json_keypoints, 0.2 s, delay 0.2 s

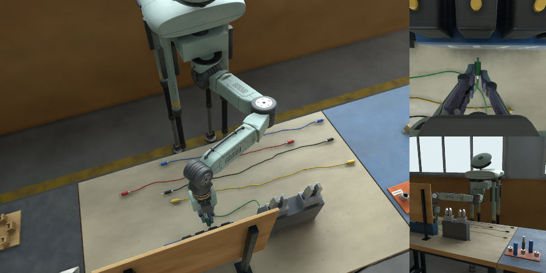R 785 -237 64, 18 -1 -98, -6 -100 0, 13. Base. Camera 1176 -351 1099, -57 19 -80, 37 93 -4
{"arm": {"points": [762.5, -236.3, 181.7, 785.7, -220.8, 63.8, 783.8, -253.5, 63.7]}, "base": [0.0, 0.0, 0.000]}

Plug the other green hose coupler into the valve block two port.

{"arm": {"points": [773.3, -234.8, 182.9, 796.2, -225.8, 65.0, 794.9, -245.8, 64.9]}}
